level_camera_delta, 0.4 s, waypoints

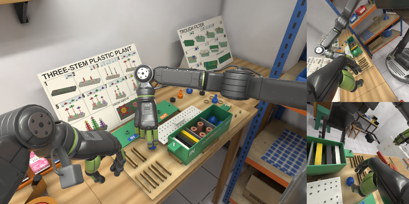R -5 542 519, 1 100 -1, 5 -1 -100, 38, tips 15 21 124, 24 73 125, 6 74 125, -10 41 66, -21 39 60. L -102 412 284, 1 100 0, -73 0 -68, 20, tips 15 -30 124, 24 -64 126, 6 -65 126, -10 -40 66, -21 -39 60. Base. Camera 614, 0 60 80, 100 0 0

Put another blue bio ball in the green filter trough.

R501538504500500501507t500496500i500504500m500504500r500500500l500500499 L500500500500500500499t500500500i500501500m500500500r500500500l500500500 B500500500
